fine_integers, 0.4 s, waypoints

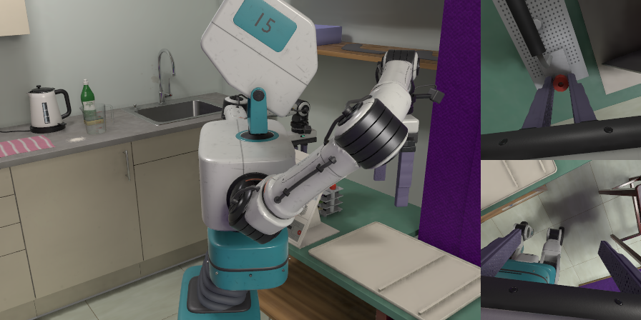R 342 -147 406, 0 0 -100, 0 -100 0, 128. L 288 709 118, 0 0 -100, -94 -34 0, 24. Base. Camera -12 -1095 821, 4 94 -34, 100 -5 -2
34207,-14683,40610,-31415,0,4,12800,28831,70876,11795,-25731,17998,-74,2370,0,0,0

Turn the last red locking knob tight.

34277,-14597,40577,-31414,11,8,12800,28869,70905,11865,-22154,22181,-48,1583,1,-5,-4
